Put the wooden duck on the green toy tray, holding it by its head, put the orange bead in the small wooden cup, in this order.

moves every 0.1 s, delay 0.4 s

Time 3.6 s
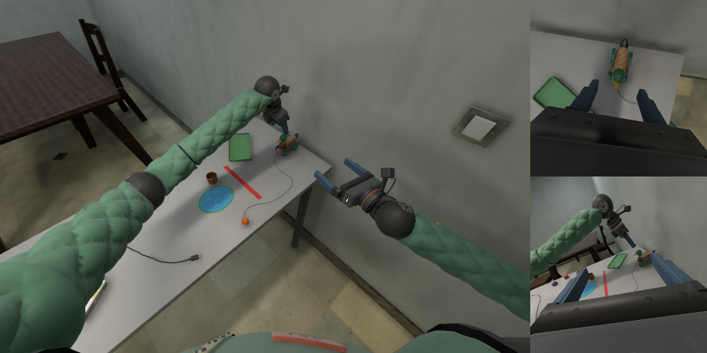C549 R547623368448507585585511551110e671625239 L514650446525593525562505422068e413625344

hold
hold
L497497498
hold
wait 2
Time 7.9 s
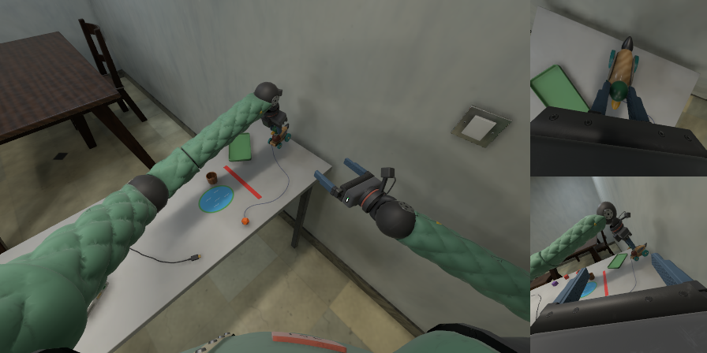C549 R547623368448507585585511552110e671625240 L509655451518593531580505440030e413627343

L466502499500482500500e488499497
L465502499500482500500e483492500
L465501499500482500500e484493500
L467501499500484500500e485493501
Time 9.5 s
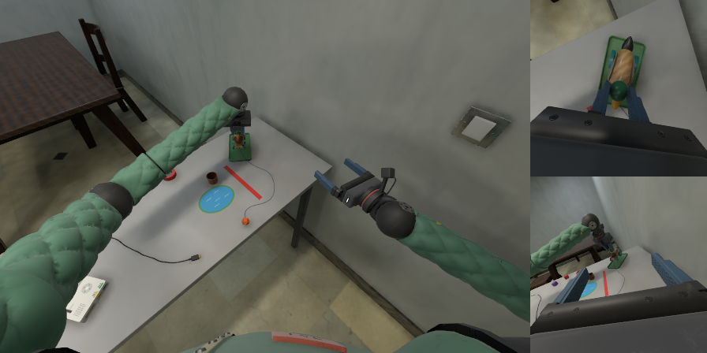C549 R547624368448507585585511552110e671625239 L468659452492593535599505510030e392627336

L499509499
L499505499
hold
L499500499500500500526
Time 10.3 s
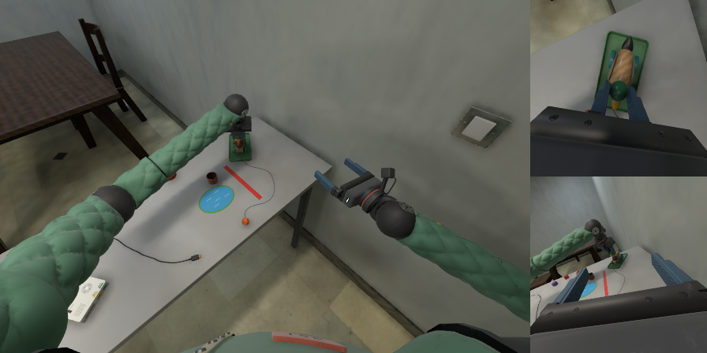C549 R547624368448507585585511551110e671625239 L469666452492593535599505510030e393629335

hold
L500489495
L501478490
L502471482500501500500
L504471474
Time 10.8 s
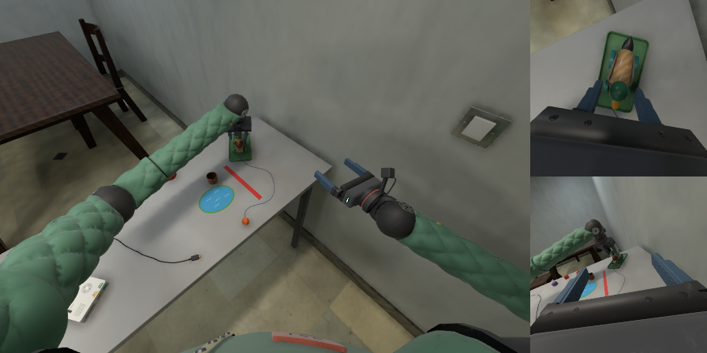C549 R547624368448507585585511551110e671625239 L468666452492593535599505510056e393629335

L504480463500502500500e483497495
L505491451499504499500e474496490
L504501446498505499500
L505506446498505499500
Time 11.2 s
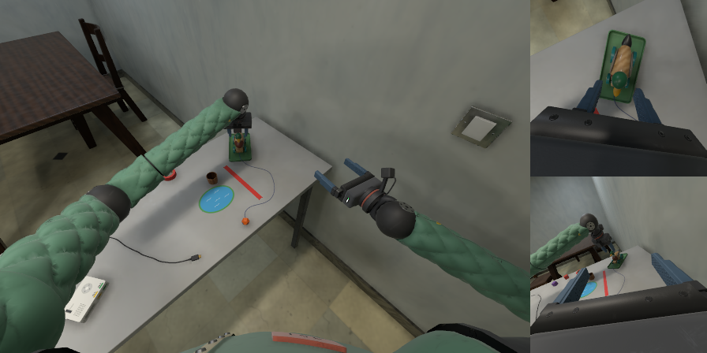C549 R547624368448507585585511552110e671625239 L469657447492593535599505509056e391628335

L505508446498505499500
L505508446498506499500
L505508445498506499500
L505508446498506499500
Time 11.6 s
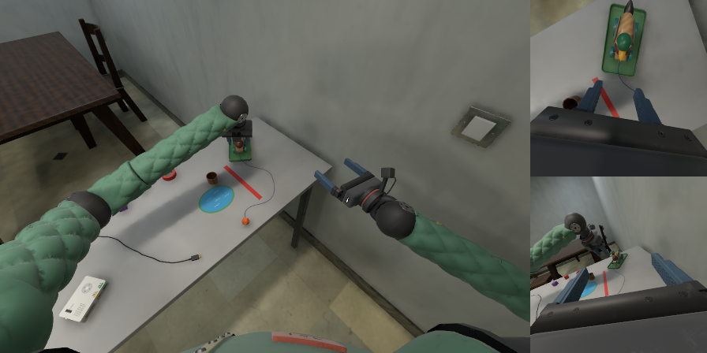C549 R547623368448507585585511552110e671625240 L472654427495594534600504503056e380628330

L505508446498506499500
L505508446498505499500
L505508446498505499500
L505508446499505499500
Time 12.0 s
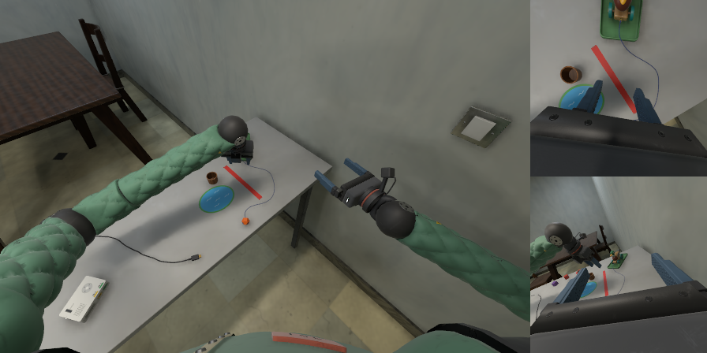C549 R547624369448507585585511552110e671625240 L474658403499594533600503495056e372633320

L505511447499505499500
L504514450498505500500
L504517456498504500500
L503518466499503499500
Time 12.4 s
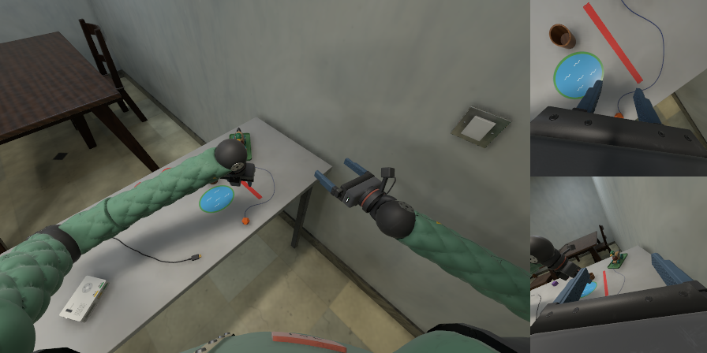C549 R547624369448507585585511552110e671625240 L477662380503595531599501487056e366637311

L502517474
L501512482500501500500
L500507489
hold
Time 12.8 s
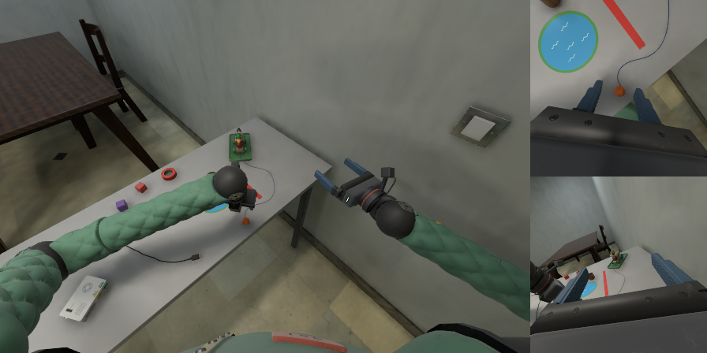C549 R547624369448507585585511552110e671625240 L479668361505596529598501480056e361641302

hold
hold
hold
L500507502500500500497
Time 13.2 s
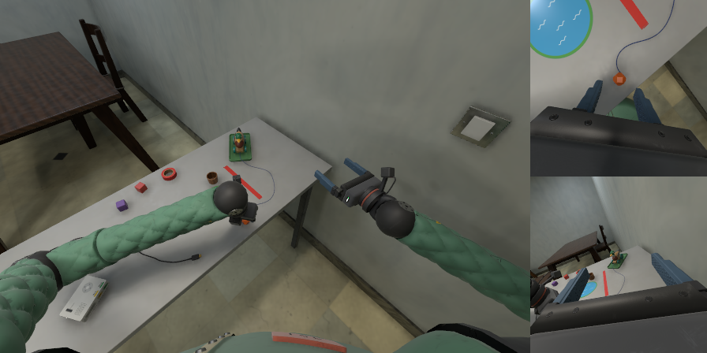C549 R547624369448507585585511552110e671625241 L479673355506596529598500479056e360644296

L501515504
L502520505
L502521506500500499497
L501518505
L500513503
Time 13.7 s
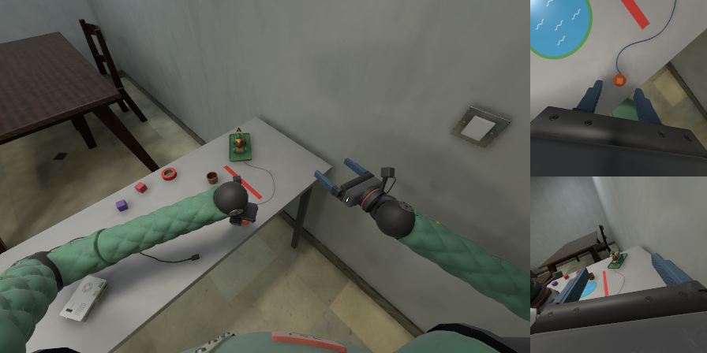C549 R547624369448507585585511551110e671625240 L480677356506596529598500479053e361645296

L500506501
hold
hold
L499498499500500500460
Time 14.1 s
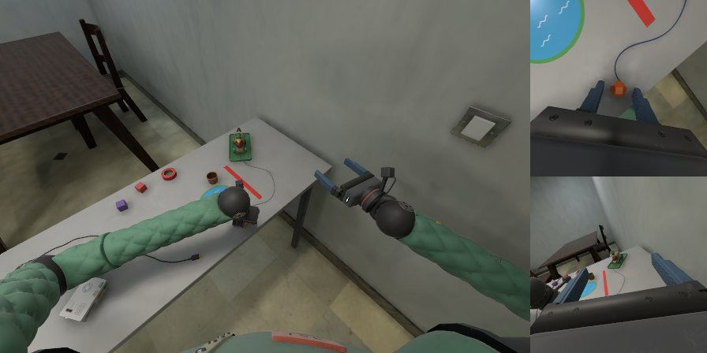C549 R547624369448507585585511551110e671625240 L481684358506596528598500479050e361646295

L499499499500500500460
L499499499500500500460
L499499499500500500464
hold
hold
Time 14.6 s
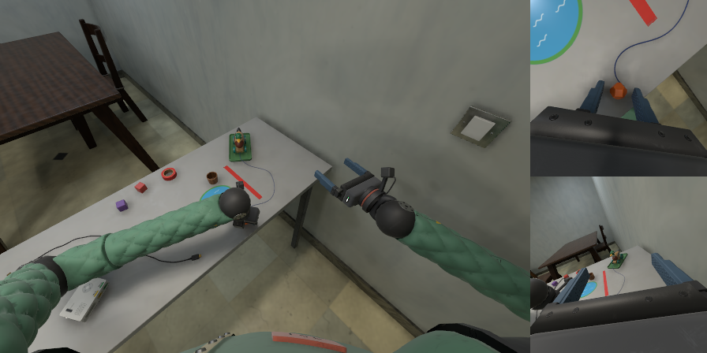C549 R547624369448507585585511551110e671625240 L481685358506596528598500479046e362647294

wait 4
L498489501
L496479504
L492471508501500500500
L487468513
L480468522500499500500
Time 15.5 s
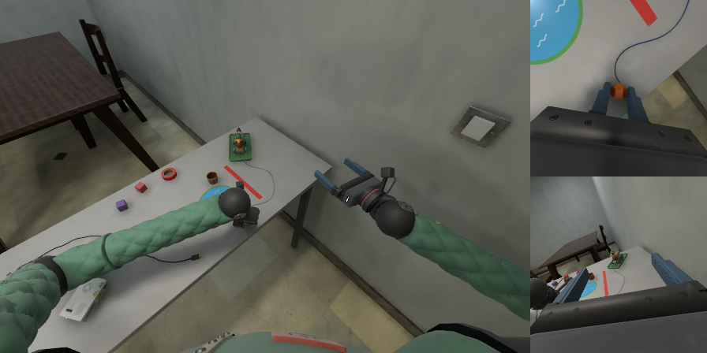C549 R547624369448507585585511551110e671625240 L481686358506596528598500479028e362647294

L474474529500499500500
L470484535501499500500
L467491538501498500500
L466496538501498500500
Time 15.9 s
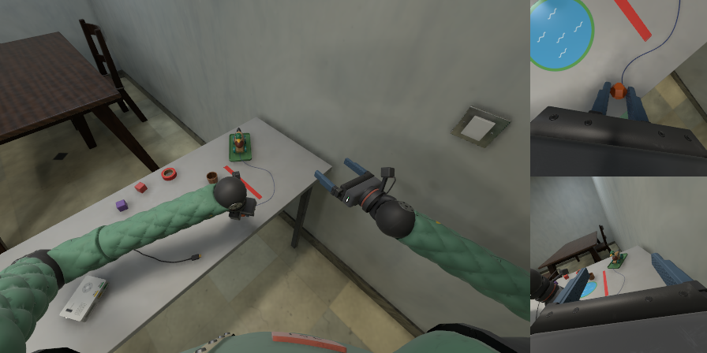C549 R547624369448507585585511551110e671625240 L477674362506595529598500479028e359643298

L466497539
L468498537501499500500
L468497536502498500500
L473497531
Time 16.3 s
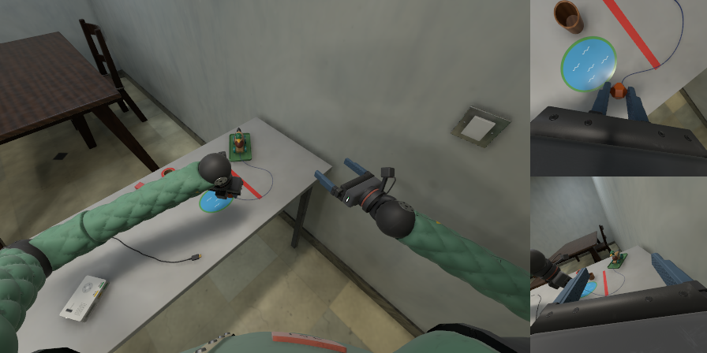C549 R547624369448507585585511551110e672625240 L464667379505595529598500482028e352633301

L476498527
L481498520
L486498514501499500500
L493498507
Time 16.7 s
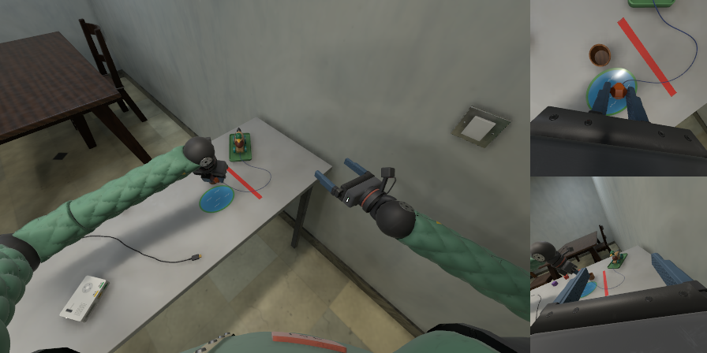C549 R547624369448507585585511552110e672625240 L452667394505595531599500483028e349629301

hold
hold
hold
hold
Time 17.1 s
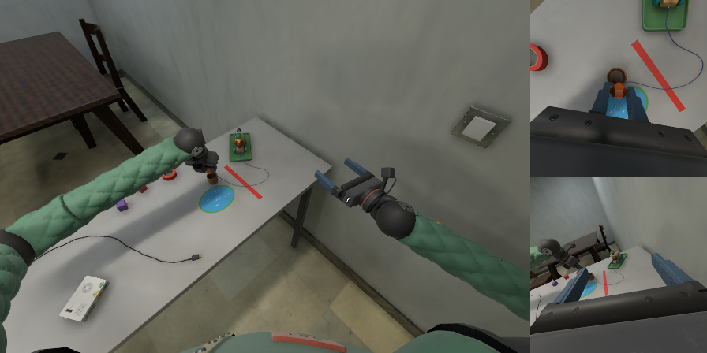C549 R548624369448507585585511552110e672625240 L444666403505595531599500484028e348627302

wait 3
L500506501
L500513504
L500517505
L500517505
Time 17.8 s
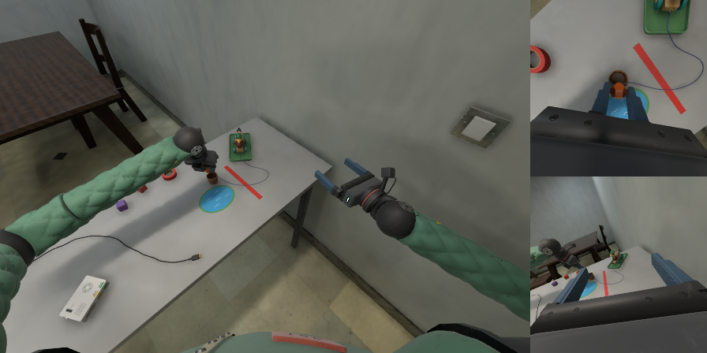C549 R548624369448507585585511551110e672625240 L443666404504595532599501484028e347626302

L500514504
L500510503
L500504501
hold
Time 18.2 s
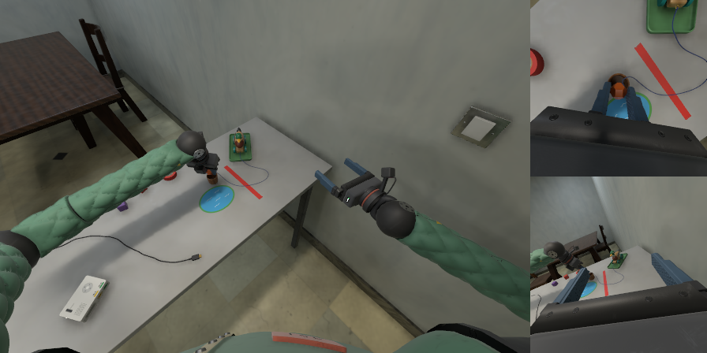C549 R548624369448507585585511551110e672625240 L443672406504595532599501484028e349628302

hold
L499499499500500499514
hold
L499499499500500500500
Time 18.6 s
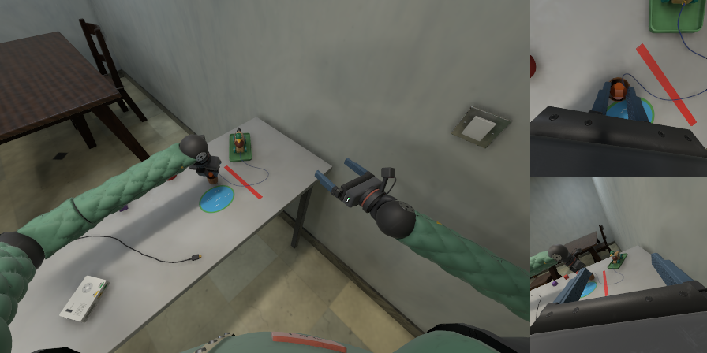C549 R548624369448507585585511551110e672625240 L444676407504595532599501484028e350630302

hold
L499497498500500500506
L499491496
L499484494500500500507
L498477492
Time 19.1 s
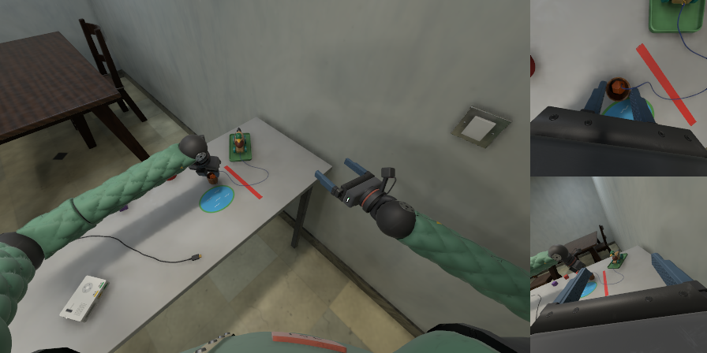C549 R548624369448507585585511551110e672625240 L444676407505595532599500484042e350630302

L498472490500500500507
L498467488
L497464488500500500506
L497466489
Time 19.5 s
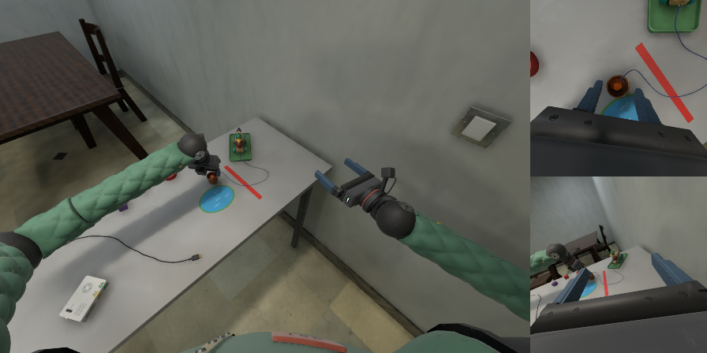C549 R548624369448507585585511551110e672625240 L444673406505595532599500484055e349629302

L498470489500500500507
L499477491
L499483494
L499490497
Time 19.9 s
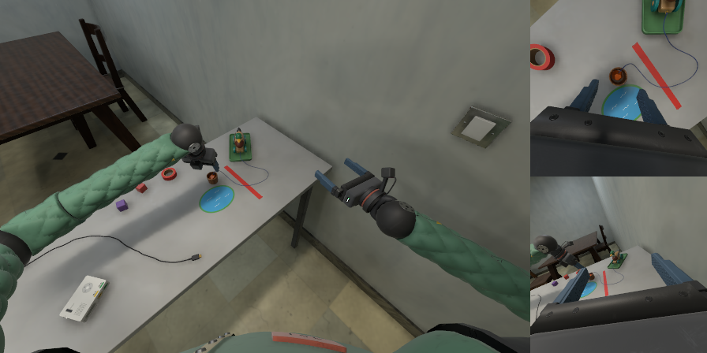C549 R548624369448507585585511552110e672625240 L443660402505595532599500484068e346625302

hold
L499499499
hold
hold
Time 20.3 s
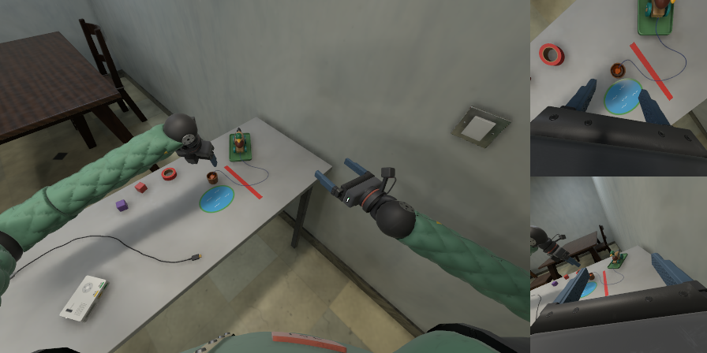C549 R548624369448507585585511552110e672625240 L443650398505595532599501484075e344621303

hold
hold
hold
hold
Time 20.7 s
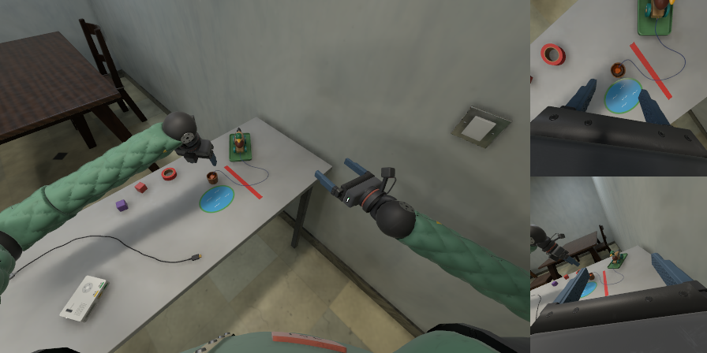C549 R548624369448507585585511551110e672625240 L443649398505595532599501484075e344621303

hold
hold
hold
hold
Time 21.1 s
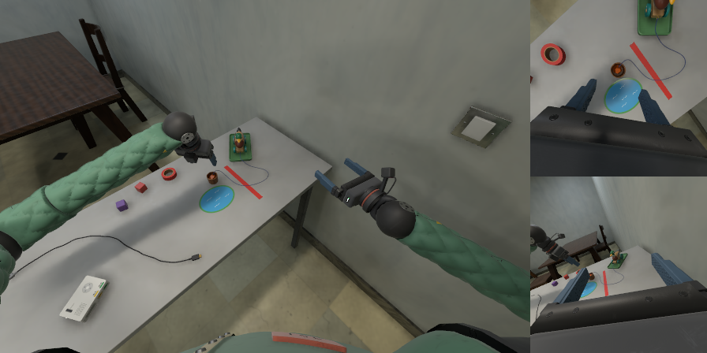C549 R548624369448507585585511551110e672625240 L443649398505595532599501484075e344621303

done
